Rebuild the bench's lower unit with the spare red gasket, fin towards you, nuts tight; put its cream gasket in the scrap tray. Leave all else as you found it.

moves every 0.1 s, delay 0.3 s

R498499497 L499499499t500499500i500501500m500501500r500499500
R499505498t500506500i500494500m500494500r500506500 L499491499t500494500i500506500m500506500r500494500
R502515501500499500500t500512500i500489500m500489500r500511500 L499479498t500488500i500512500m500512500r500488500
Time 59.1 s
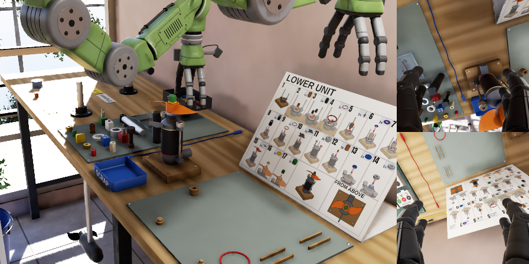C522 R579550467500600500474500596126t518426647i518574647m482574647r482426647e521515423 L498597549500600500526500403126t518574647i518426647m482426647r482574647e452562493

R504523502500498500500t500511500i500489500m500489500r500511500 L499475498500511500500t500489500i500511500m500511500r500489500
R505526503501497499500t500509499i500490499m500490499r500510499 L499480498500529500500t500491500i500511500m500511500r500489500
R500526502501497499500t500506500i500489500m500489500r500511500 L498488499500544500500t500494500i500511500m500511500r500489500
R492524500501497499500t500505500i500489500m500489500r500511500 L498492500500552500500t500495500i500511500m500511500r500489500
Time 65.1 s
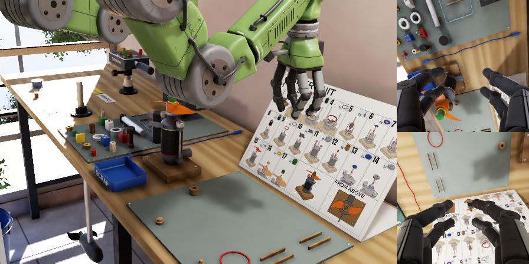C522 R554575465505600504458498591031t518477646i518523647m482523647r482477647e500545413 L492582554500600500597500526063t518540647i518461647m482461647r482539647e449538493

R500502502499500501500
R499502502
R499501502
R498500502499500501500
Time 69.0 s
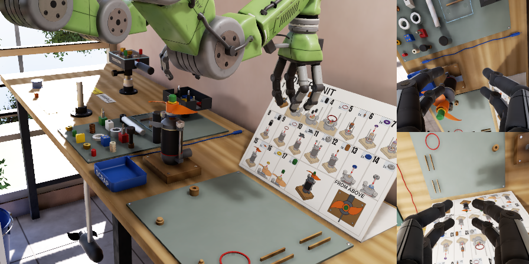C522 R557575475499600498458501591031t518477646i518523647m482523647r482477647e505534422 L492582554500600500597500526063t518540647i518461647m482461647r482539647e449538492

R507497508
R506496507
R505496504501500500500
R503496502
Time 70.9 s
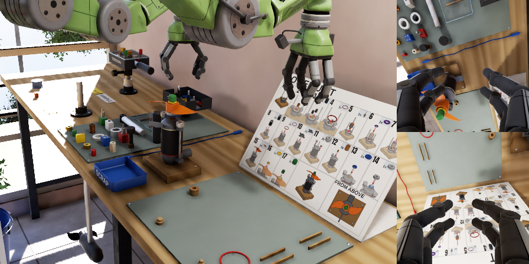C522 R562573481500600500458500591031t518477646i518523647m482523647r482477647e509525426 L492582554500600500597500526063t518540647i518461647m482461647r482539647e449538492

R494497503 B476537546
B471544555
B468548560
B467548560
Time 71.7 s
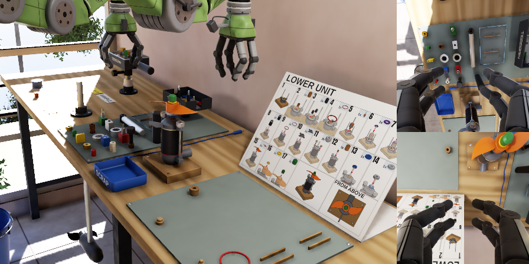C522 R516573532500600499438501578031t518477646i518523647m482523647r482477647e476525467 L432582587500600500588500548063t518540647i518461647m482461647r482539647e401538516

hold
hold
hold
hold
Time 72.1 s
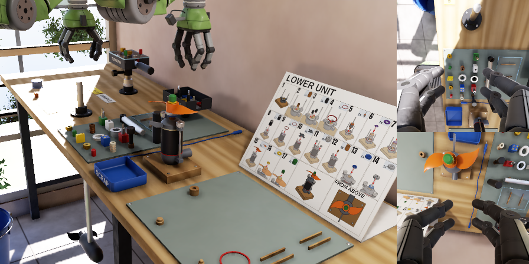C522 R498572544501600499432501573031t518477646i518523647m482523647r482477647e466525476 L409582592500600500584500555063t518540647i518461647m482461647r482539647e388538520

hold
hold
hold
hold
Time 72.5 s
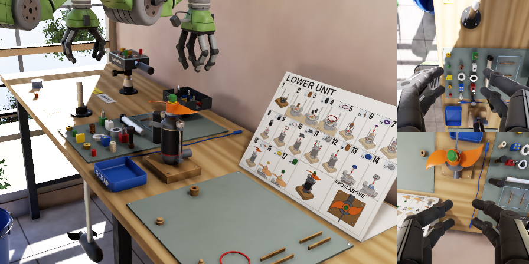C522 R500573544500600500432500573031t518477646i518523647m482523647r482477647e466525476 L411582592499600500584500555063t518540647i518461647m482461647r482539647e389538520

hold
hold
hold
hold
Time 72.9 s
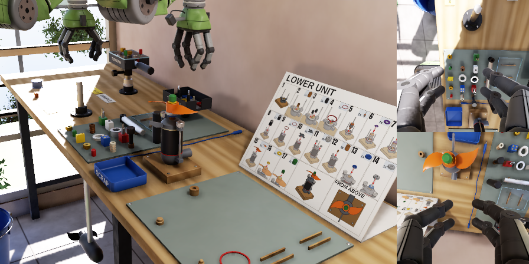C522 R499573544500600500432500573031t518477646i518523647m482523647r482477647e466525476 L410582592500600500584500555063t518540647i518461647m482461647r482539647e388538520

R497500498
R497501497
R498502495
R499503494
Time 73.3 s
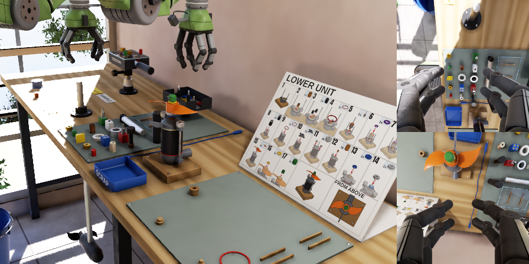C522 R500573544500600500432500573031t518477646i518523647m482523647r482477647e466525476 L411582592500600500584500555063t518540647i518461647m482461647r482539647e388538520

R499504492
R497504491
R495503489
R493503487
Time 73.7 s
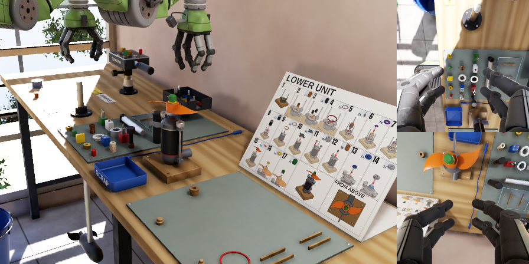C522 R499574543500600500432500573031t518477646i518523647m482523647r482477647e466527474 L411582592500600500584500555063t518540647i518461647m482461647r482539647e388538520

R493501486e495506491
R492500484e494502489
R492498482e493498486
R491497481e491493483
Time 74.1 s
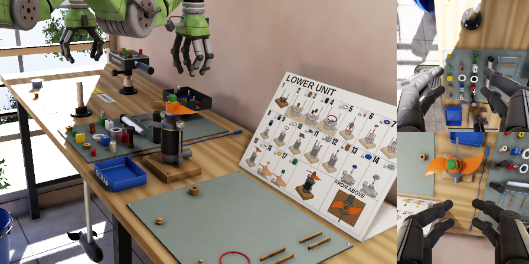C522 R497576539500600500432500573031t518477646i518523647m482523647r482477647e464533471 L411582592500600500584500555063t518540647i518461647m482461647r482539647e388538520

R491495481e490487481
R491495482e489480480
R491495483e489474478
R491493483e489468478
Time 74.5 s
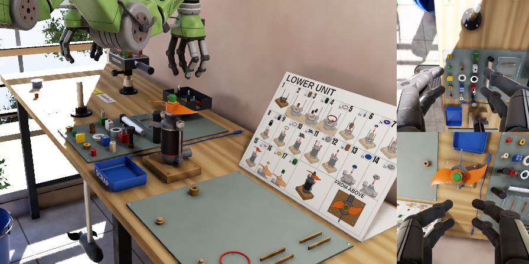C522 R494575532500600499432500573031t518477646i518523647m482523647r482477647e462539467 L411582592500600500584500555063t518540647i518461647m482461647r482539647e388538520

R490490481e488465477
R489490479e487465475
R489489478e487466474
Re487466473
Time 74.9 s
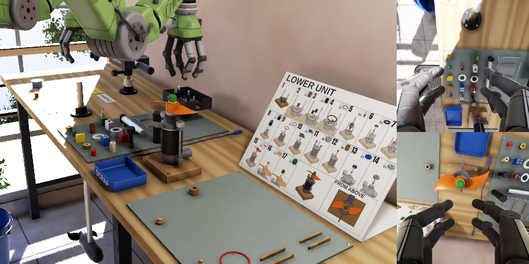C522 R493575531500600500432500573031t518477646i518523647m482523647r482477647e461541466 L411582592500600500584500555063t518540647i518461647m482461647r482539647e388538520

Re486466473
Re486466473
Re486466473
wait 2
R487497477e485471472
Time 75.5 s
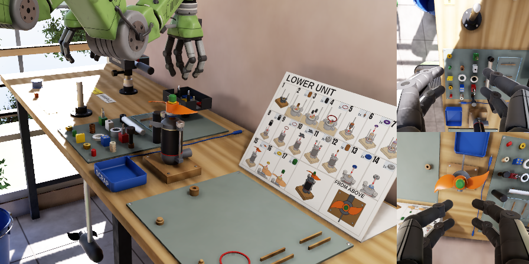C522 R493575531500600500432500573031t518477646i518523647m482523647r482477647e462541466 L411582592500600500584500555063t518540647i518461647m482461647r482539647e388538520

R486506477e484477471
R488514481e488473478
R494516490e492467486
R496518493e493470486
R498516496e493472486
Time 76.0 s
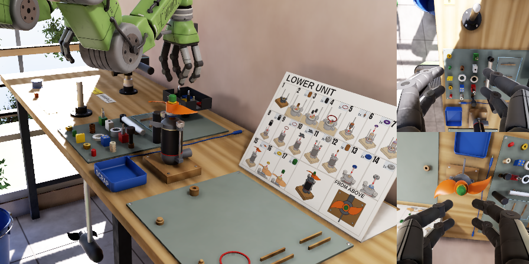C522 R490580526500600501432500573031t518477646i518523647m482523647r482477647e459546461 L411582592500600500584500555063t518540647i518461647m482461647r482539647e388538520

R499513497e493474486
R499510497e494473487
Re494472488
Re495471489
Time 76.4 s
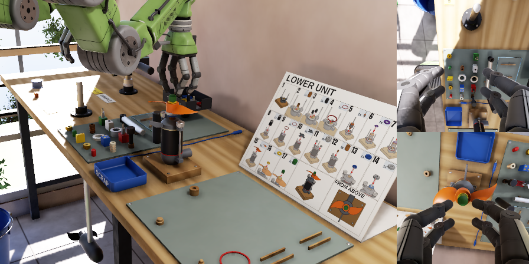C522 R490586526499600498432501573031t518477646i518523647m482523647r482477647e458548460 L411582593500600500584500555063t518540647i518461647m482461647r482539647e388538520

R499499497e495471490
Re495471490
Re495471490
Re495470490
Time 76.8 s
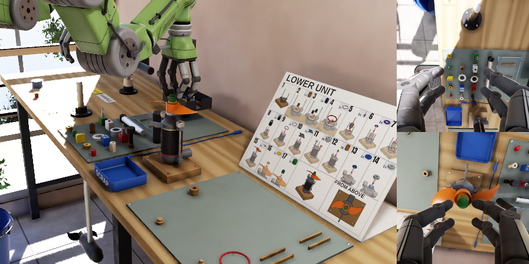C522 R490588525499600499432501573031t518477646i518523647m482523647r482477647e458548460 L411582592500600500584500555063t518540647i518461647m482461647r482539647e388538520

Re495470490
L499496498
hold
hold
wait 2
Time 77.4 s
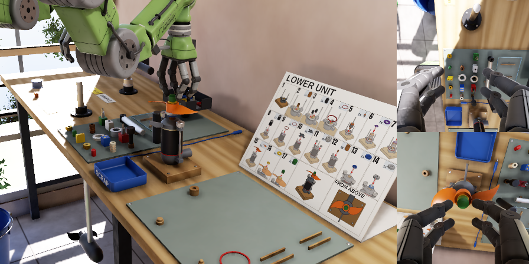C522 R490588525500600500432500573031t518477646i518523647m482523647r482477647e458549459 L411581592500600500584500555063t518540647i518461647m482461647r482539647e388537520

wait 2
R500499498
R502499498 B498501500
R505499499 B495503500
R507499499 B492504500
R508498499 B491505500
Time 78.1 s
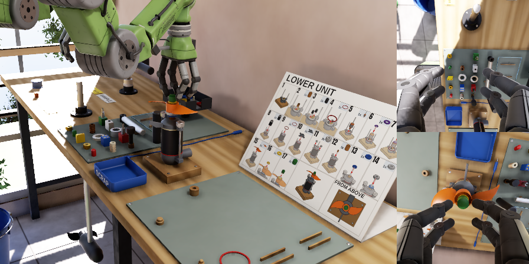C522 R490588525500600500432500573031t518477646i518523647m482523647r482477647e458549459 L411581592500600500584500555063t518540647i518461647m482461647r482539647e388537520

R511498499 B489506500
R514498499 B488507500
R515499499 B487507500
R515499499 B486507500
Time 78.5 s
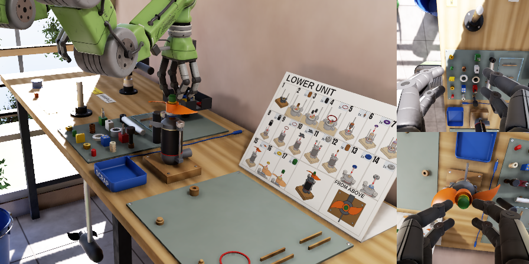C522 R490588525500600500432500573031t518477646i518523647m482523647r482477647e456547460 L407581592500600500584500555063t518540647i518461647m482461647r482539647e384537520

R516500499 B486508500
R515499499 B486508500
R513499499 B488507500
R512498500 B489506500
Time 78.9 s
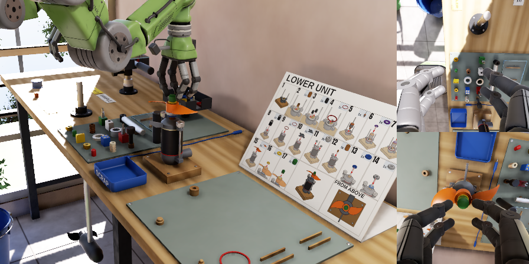C522 R490588525500600499432500573031t518477646i518523647m482523647r482477647e453544460 L400581591500600500584500555063t518540647i518461647m482461647r482539647e378537519

R511499499 B490505500
R510500499 B492504500
R506500498 B494503500
R503498498
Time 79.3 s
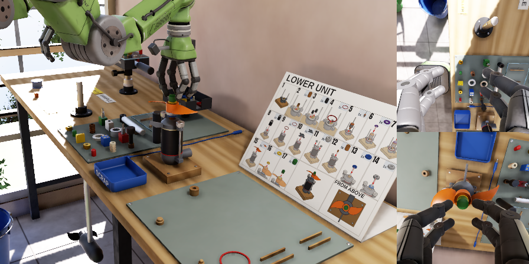C522 R490587525500600500432500573031t518477646i518523647m482523647r482477647e450542461 L395581591500600500584500555063t518540647i518461647m482461647r482539647e372537519

R501499499
hold
hold
hold
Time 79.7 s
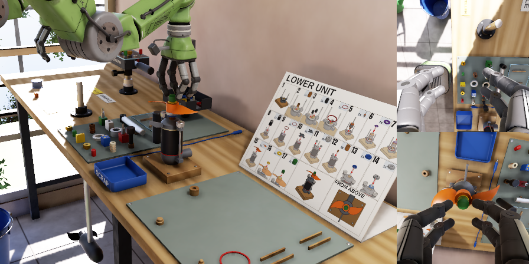C522 R490588525500600500432500573031t518477646i518523647m482523647r482477647e450541461 L392581591500600500584500555063t518540647i518461647m482461647r482539647e370537519

hold
hold
R498498498
R498499498
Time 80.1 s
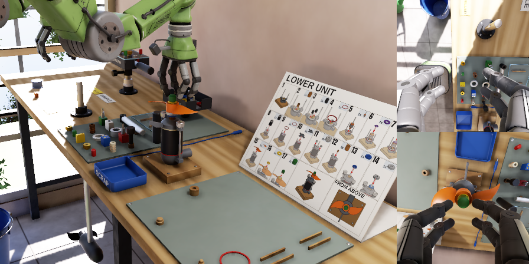C522 R490588525500600500432500573031t518477646i518523647m482523647r482477647e450541461 L393581591499600500584500555063t518540647i518461647m482461647r482539647e370537519

hold
R499502499
hold
R499500498
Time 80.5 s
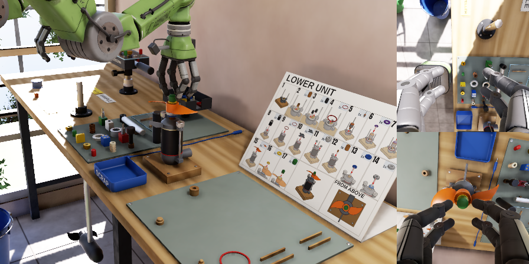C522 R489588525500600500432500573031t518477646i518523647m482523647r482477647e449541461 L392581591500600500584500555063t518540647i518461647m482461647r482539647e370537519

hold
hold
hold
hold
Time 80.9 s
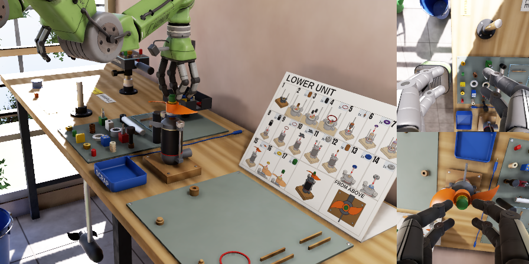C522 R489588525500600500432500573031t518477646i518523647m482523647r482477647e449541461 L393581591500600500584500555063t518540647i518461647m482461647r482539647e370537519

R500500499
R500501499
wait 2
Ri500499500m500499500r500501500
R500501498t500505500i500493500m500493500r500507500
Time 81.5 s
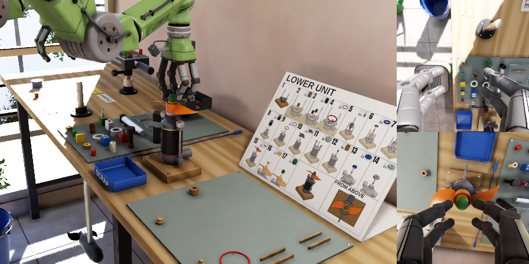C522 R490589526500600500432500573031t518477646i518523647m482523647r482477647e449541461 L393581591500600500584500555063t518540647i518461647m482461647r482539647e370537519

Rt500511500i500488500m500488500r500512500
R499501498t500511501i500489500m500489500r500511500
Rt500504498i500492497m500492497r500508497
Rt500515492i500474487m500478488r500522488
Rt500527483i500460473m500465475r500535475
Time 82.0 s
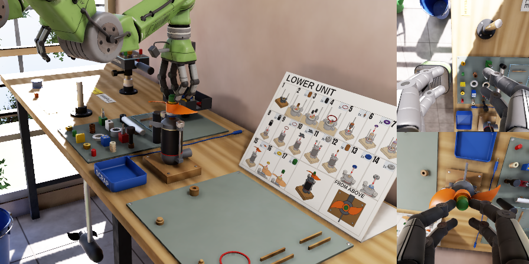C522 R490589526500600500432500573016t518484647i518516648m482514647r482486647e449541461 L393581591500600500584500555063t518540647i518461647m482461647r482539647e370537519

Rt500533479i500456467m500464472r500536472
Rt500534479i500454466m500464473r500535473
Rt500533481m500465474
Rt500532481
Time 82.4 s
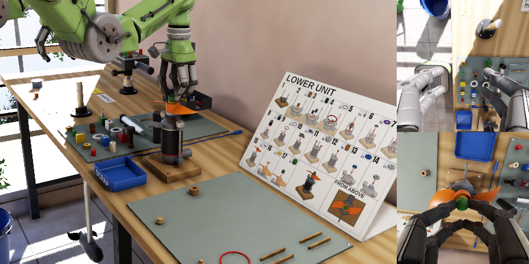C522 R490590525500600499432500573012t518485645i518514646m482505642r482495642e449541461 L393581591500600500584500555063t518540647i518461647m482461647r482539647e370537519

hold
R500497498
R500493498
R500489499
R499486499501500500500
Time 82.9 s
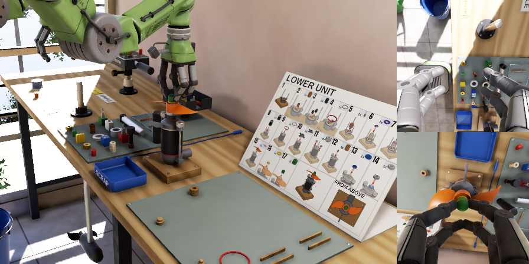C522 R490590525500600500432500573012t518486645i518514646m482504642r482495642e449542461 L393581591500600500584500555063t518540647i518461647m482461647r482539647e370537519

R499484499
R499489497
R500490498
R500493498
